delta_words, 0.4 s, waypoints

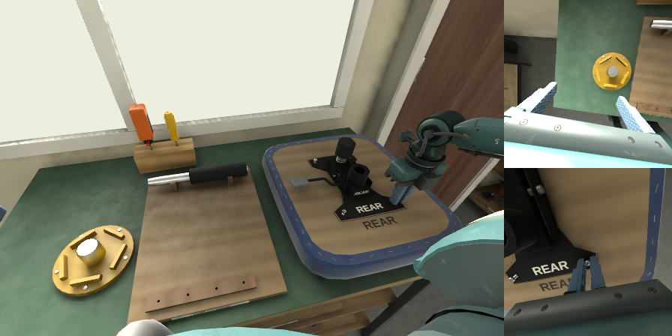R 374 460 403, 1 100 1, 97 -1 23, 10. L -440 274 213, -19 95 23, 98 17 10, 110. Base. Head -23 42. Camera 552, 0 66 75, 100 0 0

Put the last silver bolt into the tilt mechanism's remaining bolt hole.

R down 1 near 1 tipaway 0 open 14 L right 0 cw 1 B500501500
